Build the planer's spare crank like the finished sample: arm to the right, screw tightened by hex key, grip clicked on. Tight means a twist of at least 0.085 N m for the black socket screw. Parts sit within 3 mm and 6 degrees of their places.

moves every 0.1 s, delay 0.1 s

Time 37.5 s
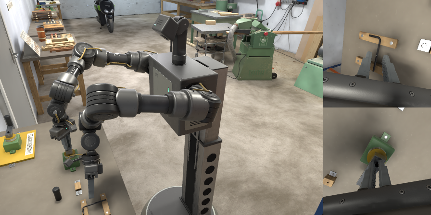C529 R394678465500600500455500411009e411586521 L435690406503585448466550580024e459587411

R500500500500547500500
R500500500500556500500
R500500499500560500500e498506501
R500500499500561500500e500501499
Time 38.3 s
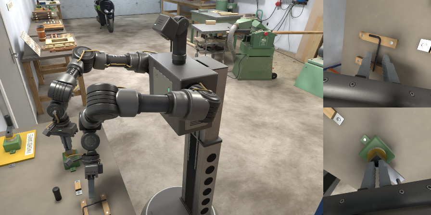C529 R394678465500600500403500524009e409589522 L435690407503585448466550580024e459587411

R499500499500562501500e500500500
R498500499500561501500e500499501
R498500500500561501500e500499501
R498500500500561501500e500500501
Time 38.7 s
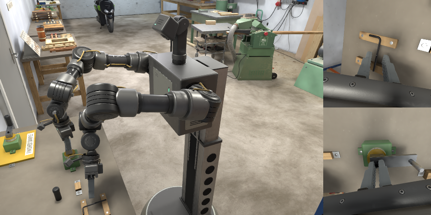C529 R394678465500600500460500592009e409590522 L435690407503585448466550580024e459587411

R498500500500561501500e500500500
R498500500500561501500e501497500
R498500500500562501500e500499501
R498500500500561501500e500499501
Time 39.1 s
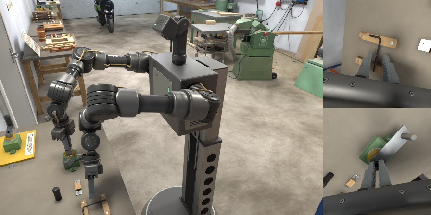C529 R394678465500600500529500596009e409590522 L435690406503585448466550580024e459587411

R498500501500562500500e500499500
R499500501500561500500e500499500
R499500501500561500500e500499500
R499500501500562501500e500500499
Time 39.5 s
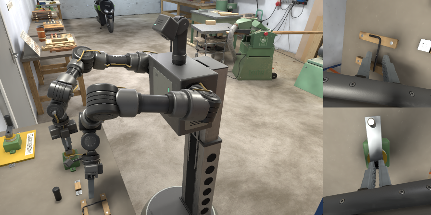C529 R394678465500600500594500535009e409589522 L435690406503585448466550580024e459587411

R499500501500562501500e500500500
R499500501500561500500e500501499
R499500501500561500500e500501499
R499500501500561500500
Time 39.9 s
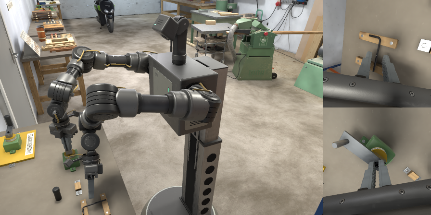C529 R394678465500600500590500456009e409590522 L435690406503585448466550580024e459587411

R499500501500561500500e498507500
R500500501500554500510e500501499
R500500501500515500505
R500500501500473500500
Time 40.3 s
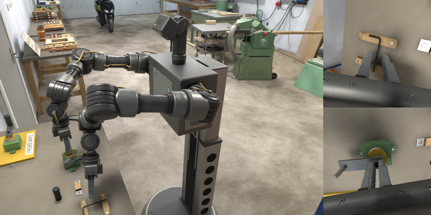C529 R394678465500600500537500407013e409591522 L435690406503585448466550580024e459587411

R500500500500445500500
R500499500500437500500e507483495
R501499499500437500500
R500498500500437500500
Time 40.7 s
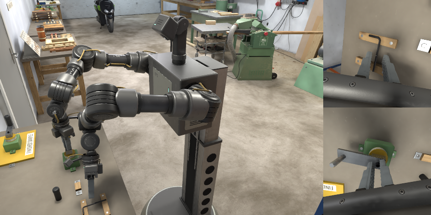C529 R394678465500600500581500442014e410587521 L435690407503585448466550580024e459587411

R500499500500438500500
R500500501500437500500
R500500500500437500500e504492497
R500500500500437500500e502496499
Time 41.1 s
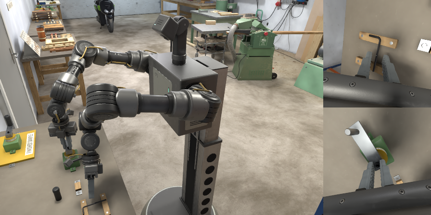C529 R394678465500600500598500521014e413582520 L435690406503585448466550580024e459587411

R500499500500438500500e499502500
R500500500500438500500e499502501
R500500500500437500500e500500500
R500500501500437500500e500499500
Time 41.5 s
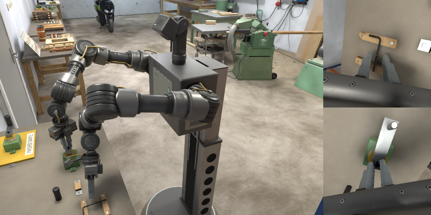C529 R394678465500600500541500591014e413581519 L435690406503585448466550580024e459587411

R500499501500437500500e500500500
R500500500500438500500e501499499
R500500500500437500500e501499499
R500500500500437500500e500500500
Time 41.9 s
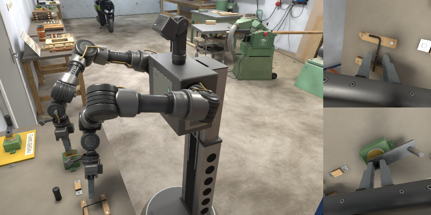C529 R394678465500600500470500595014e413581519 L435691406503585448466550580024e459587411

R500500500500437500500e499501501
R500500500500438500500e500500500
R500499500500437500500e500499500
R501500500500437500500e500500500
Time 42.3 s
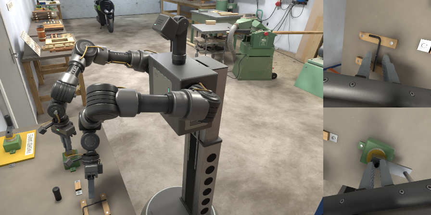C529 R394678465500600500409500542014e413581519 L435690406503585448466550580024e459587411

R501500500500437500500e499501501
R500500500500438500500
R500500500500438499500e500500500
R500500500500438500500e499502500
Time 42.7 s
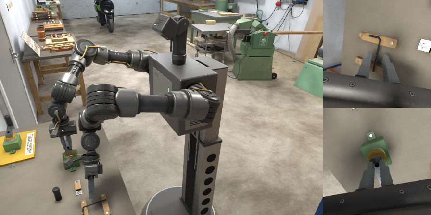C529 R394678465500600500413500451014e414580519 L435690406503585448466550580024e459587411

R501501500500437500500
R500501500500440500500
R500500500500460500500
R501500500500482500500
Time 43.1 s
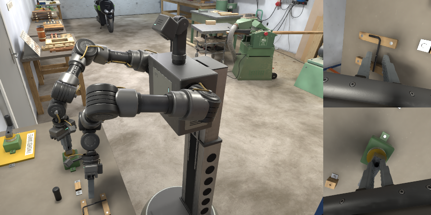C529 R394678465500600500466500406014e414579519 L435690407503585448466550580024e459587411

hold
hold
hold
R500499500500523500494
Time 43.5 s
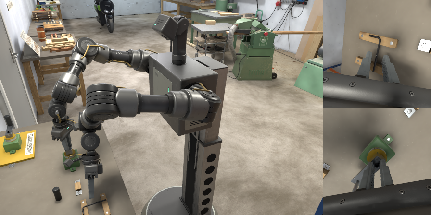C529 R394678465500600500481500402014e415578518 L435690406503585448466550580024e459587411

R500499500500546500500
R500500500500561500500
R500500500500562500500
R500500500500563500500
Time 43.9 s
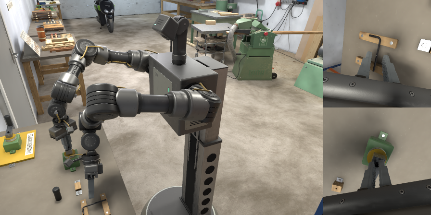C529 R394678465500600500438500421009e413581520 L435690407503585448466550580024e459587411

R499500500500563500497
R499500500500562500500
R499500500500563500500
R499500500500563501500e497509501
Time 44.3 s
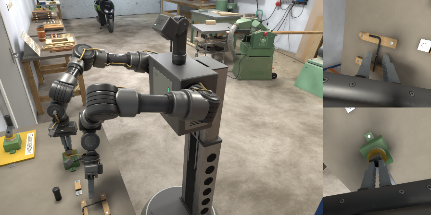C529 R394678465500600500400500503009e410589521 L435690406503585448466550580024e459587411

R499500500500563501500e499503501
R499500500500563501500e500500500
R499500500500563501500e500499501
R499500500500562501500e500499500
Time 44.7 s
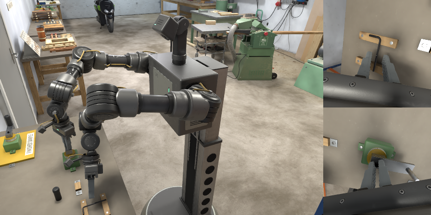C529 R394678465500600500436500577009e409590522 L435690406503585448466550580024e459587411

R499500500500562501500e500500500
R499500500500562500500e500499501
R498501500500563500500e500501500
R498500500500562501500e500500500
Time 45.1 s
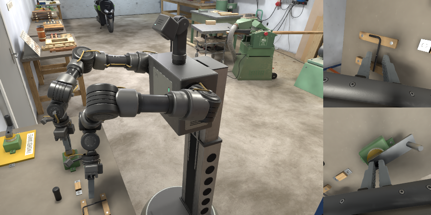C529 R394678465501600500513500599009e409590522 L435690406503585448466550580024e459587411

R498500500500563501500e501498499
R499500500500563501500e500500500
R499500501500563500500e500499500
R499501501500563500500e500500499
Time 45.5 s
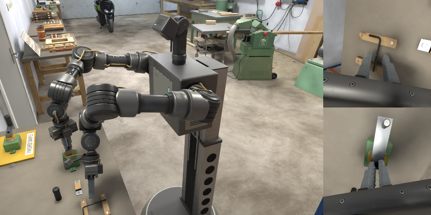C529 R394678465500600500582500557009e409590522 L435690406503585448466550580024e459587411

R499501501500563500500e500500499
R499500501501563501500e501500499
R499500501500562500500e501498498
R499500501500562500500
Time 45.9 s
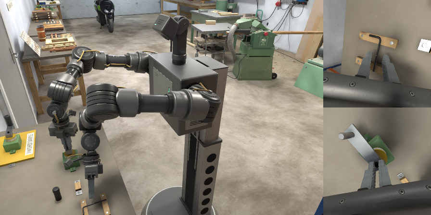C529 R394678465500600500597500477009e409589522 L435690406503585448466550580024e459587411

R499500500500562500500e498506501
R499500501500563500500e499504499
R499500500500555501505
R499500500500517501500e501497499
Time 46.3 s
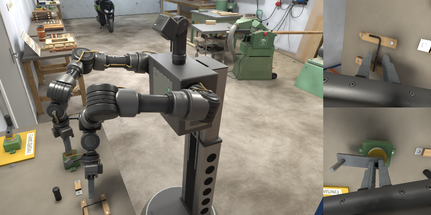C529 R394678465500600500558500419009e409591522 L435690406503585448466550580024e459587411

R499500500500473500500
R501500500500444500500
R501499500500437500500e506485496
R501499500500437500500
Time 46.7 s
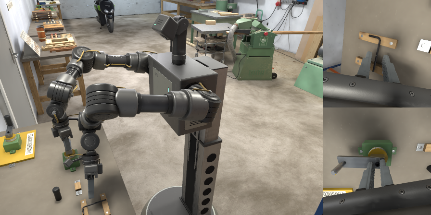C529 R394678465500600500575500434014e410588521 L435690406503585448466550580024e459587411

R500499500500437500500
R500499500500438500500e507484495
R500499500500438500500
R501499501500437500500e505491495
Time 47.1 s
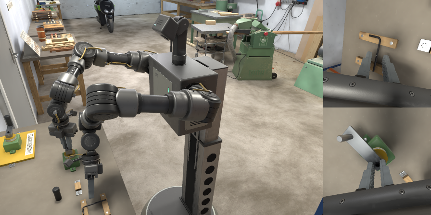C529 R394678465500600500600500500014e412583520 L435690406503585448466550580024e459587411

R501500501500437500500e501499499
R500500500500438500500e499503500
R499500500500438500500
R499500500500437500500e500500500
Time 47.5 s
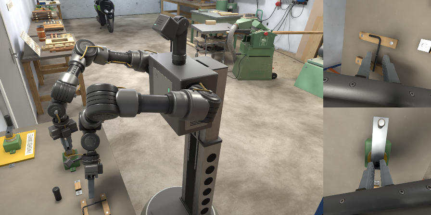C529 R394678465500600500559500581014e413581519 L435690406503585448466550580024e459587411

R500500500500437500500e500500500
R501500500500437500500e498503501
R500500500500437500500e500500500
R500500500500437500500e500500500
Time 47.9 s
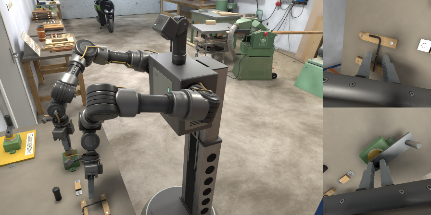C529 R394678465500600500491500600014e413581519 L435690406503585448466550580024e459587411

R500500500500437500500e501499500
R501499500500437500500e500499501
R500499500500437500500e500499500
R500499500500438500500e500500500
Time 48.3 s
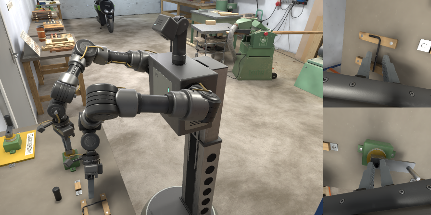C529 R394678465500600500419500559014e413581519 L435691406503585448466550580024e459587411

R500501501500437500500e500500500
R500500500500437500500e500500500
R500500500500437500500e500500500
R500500500500437500500e499502500
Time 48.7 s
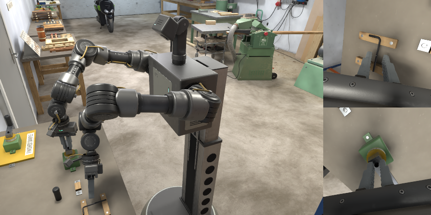C529 R394678465500600500404500471014e413581519 L435690406503585448466550580024e459587411

R501501500500437500500
R500500500500437500500
R500500500500441500500
R501500500501461500500
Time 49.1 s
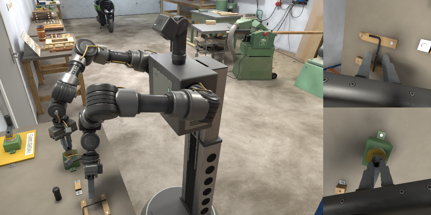C529 R394678465500600500448500414014e414579519 L435690406503585448466550580024e459587411

R501500500500483500500
R500500500500496500500
hold
hold
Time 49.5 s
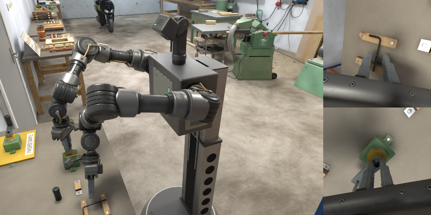C529 R394678465500600500481500402014e416577518 L435690406503585448466550580024e459587411

R500500500500523500494
R501500500500546500500
R500500500500562500500
R500500500500563500500
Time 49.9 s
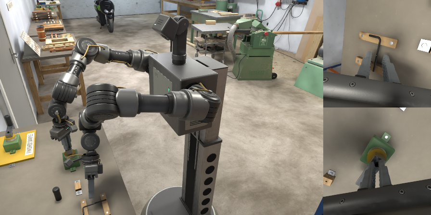C529 R394678465499600500456500410009e414579518 L435690406503585448466550580024e459587411

R500500499499563500497
R500500499499563500500
R500500499499564500500
R499500499500563500500
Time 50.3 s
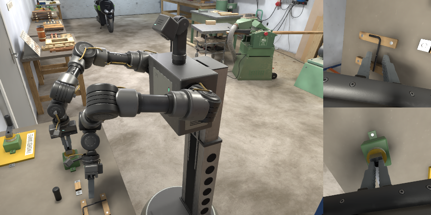C529 R394678466500600500404500472009e411585521 L435690407503585448466550580024e459587411

R499500499500563501500
R499500499500563501500e497507503
R499500499499563501500e499501501
R498500499499563501500
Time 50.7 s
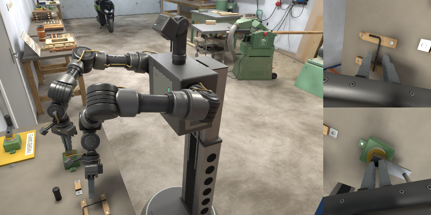C529 R394678465500600501421500561009e409589522 L435690406503585448466550580024e459587411

R498500499500563500500e500501500
R498500499500563500500e501497500
R498500500500563501500e501497499
R498500500500563501500e500498501
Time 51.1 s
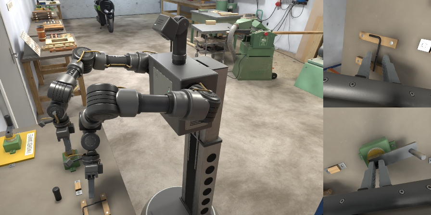C529 R395678465501600500481500598009e409590521 L435690406503585448466550580024e459587411

R498500500500563501500e500501499
R498500500500564501500e500500500
R498500501500563501500e500500500
R498500501500563500500e500499500
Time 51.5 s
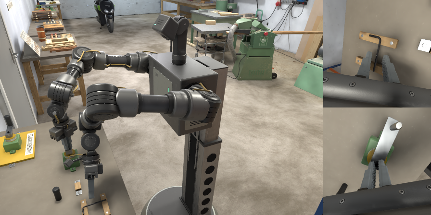C529 R394678465500600500560500580009e409590522 L435690406503585448466550580024e459587411

R498500501500563500500e500499500
R498500501500563501500e500500500
R499500502501563501500e500501500
R499500502501562500500e501498500
